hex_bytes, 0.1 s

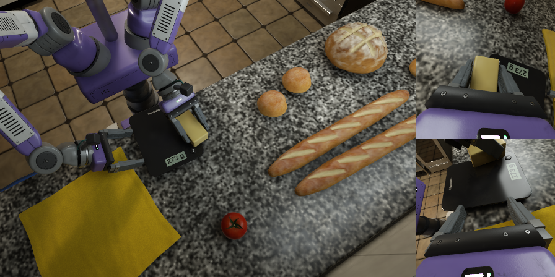R -246 697 297, 74 57 35, 42 0 -91, 94. L -63 678 335, 44 68 -59, -80 0 -60, 57. Camera 724, -4 91 42, 100 4 0

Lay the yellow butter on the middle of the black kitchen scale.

80080080080080080000081A8067D28008008006CA
